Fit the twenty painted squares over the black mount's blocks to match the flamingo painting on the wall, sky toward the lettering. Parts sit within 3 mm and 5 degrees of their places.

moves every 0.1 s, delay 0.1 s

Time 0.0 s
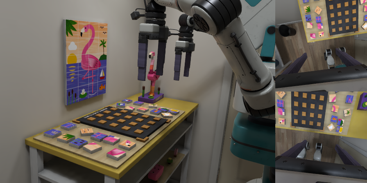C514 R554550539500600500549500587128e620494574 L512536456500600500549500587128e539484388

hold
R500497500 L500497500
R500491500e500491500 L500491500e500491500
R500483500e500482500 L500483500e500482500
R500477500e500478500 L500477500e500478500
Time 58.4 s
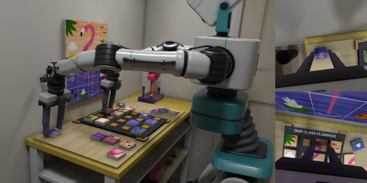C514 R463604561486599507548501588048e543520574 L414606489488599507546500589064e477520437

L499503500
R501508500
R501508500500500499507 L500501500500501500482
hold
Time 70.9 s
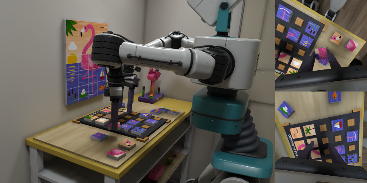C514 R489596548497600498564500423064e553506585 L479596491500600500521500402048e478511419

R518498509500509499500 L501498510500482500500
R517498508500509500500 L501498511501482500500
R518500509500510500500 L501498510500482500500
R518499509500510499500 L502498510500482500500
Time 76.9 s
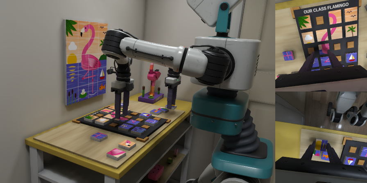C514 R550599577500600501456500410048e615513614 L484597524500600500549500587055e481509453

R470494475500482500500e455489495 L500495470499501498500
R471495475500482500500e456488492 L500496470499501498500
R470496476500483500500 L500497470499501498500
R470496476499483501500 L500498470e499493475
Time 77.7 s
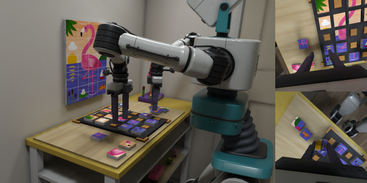C514 R522595554501600500512500401048e574507603 L485594496505600498551500586064e478505426

R470498476500483501500 L500499471
R471499476499482501500 L500500470498501499500
R470499476499482501500 L500500470498501498500
R470499476500483501500e472502476 L499501471499501498500
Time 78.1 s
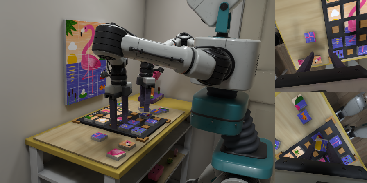C514 R509594543500600500539500408048e561508594 L485594483507600496553500585064e480506413

R471500475500483500500e473501474 L500501470499501499500
R470500475500482500500 L500501470499501499500
R470501476500482501500 L500502471498501498500
R470502476499483501500 L500503470
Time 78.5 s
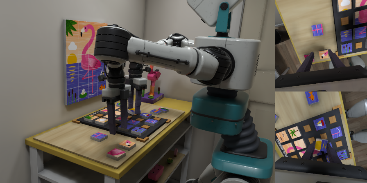C514 R496595532501600500562500422048e549510582 L485594470509599495554500584064e483508401

R470502476499483501500 L500504471499501499500e511502476
R470503476500482501500 L500504471499501499500
R470505476500482501500 L500505470499501498500
R473506478500484501500 L500507473
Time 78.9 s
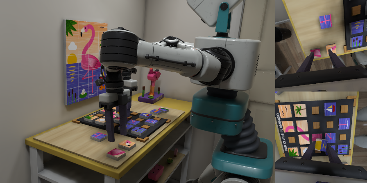C514 R484596522501600500579499439048e542514571 L485596459510599494555500583064e487509392

R479508483500488501500 L500510479499501499500
R486511489500492501500 L500512487
R494513496 L500513494499500500500
R498510500 L500510499
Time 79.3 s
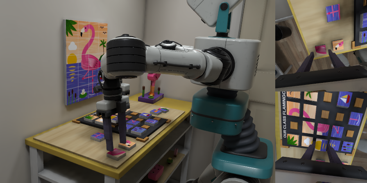C514 R476601516501600500588499452048e536519558 L485601450512599493556499583064e492513385

hold
R500501500
hold
hold
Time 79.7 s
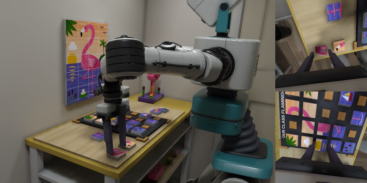C514 R476602516501600500588499452048e536520558 L485602450511599492556500583064e491513385

R500503500500500501500 L500505500
R500506500500500502500 L500510500
R500510500 L500513500
R500510500 L500512500
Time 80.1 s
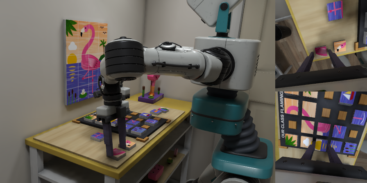C514 R476604516499600500588501452049e537521559 L485606451511599492556500583064e490514386

R500508500 L500508500
hold
hold
R500507500500500500507 L500500500500500500482
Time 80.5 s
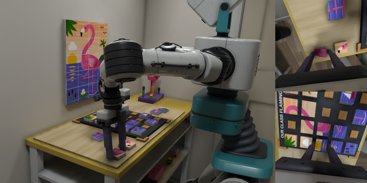C514 R476604516499600500588501452049e537521559 L485608451511599492556500583064e490515387

hold
hold
hold
hold
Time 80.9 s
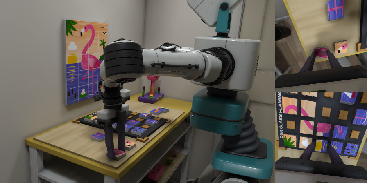C514 R476606516499600500588501452056e537522559 L485608451511599492556500583049e490515386

hold
R500498500 L500498500
R500489500 L500489500500500500497
R500480501500501500500 L500479501500501500500
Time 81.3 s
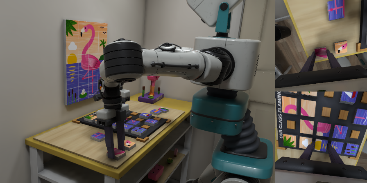C514 R476604516499600500588501452056e537521559 L485606451511599492556500583048e491514386

R500482505500502500500 L500480506500505500500e498490505
R500488510499503500509 L501487511499509499500
R500493514499505500500 L501492515499514500500
R501494517499506500500 L501494518500517500500
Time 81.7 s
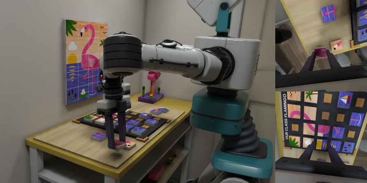C514 R476599519498600499586501449060e537518561 L485600454511599491564500577048e489511388

R501495517499506501500 L501495520500519500500
R500496519499506501500 L501496521500519500500
R501497519499506501500 L502497520500518500500
R501497518498507501500 L502497520501518500500e492494523
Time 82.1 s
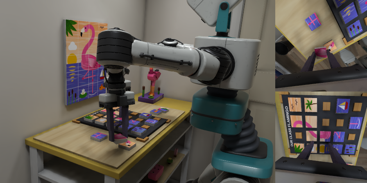C514 R477596528497600498580501440065e541516570 L486597464507599488585500553048e483509400

R501498518499507500500 L502496520501519500500
R501498519499506500500 L502497520500519500500
R501498519499506501500 L502498520500518500500
R500498518499506501500 L501498520501518500500
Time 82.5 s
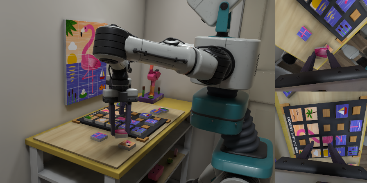C514 R477595536495600496573501432065e544515576 L486596473504599486596500527048e480507410

R500498518499506501500 L501497520501519500500
R500499518499507501500 L502498520500519500500
R501499519499506501500 L502498520500518500500e497497522
R501499519499506501500 L502499520500518500500e498496522
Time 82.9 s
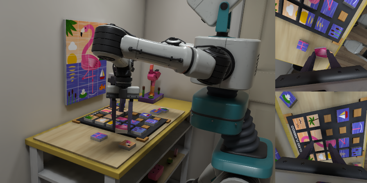C514 R477595544493600495567501425065e548515581 L487595482500599486600500498048e478506420

R501499518499507501500 L501499520500518500500e499496522
R501499518499506501500 L501498520501518500500e500498520
R500499518499506501500 L501498520501519500500e500500519
R500499518499506501500 L502499520501519500500
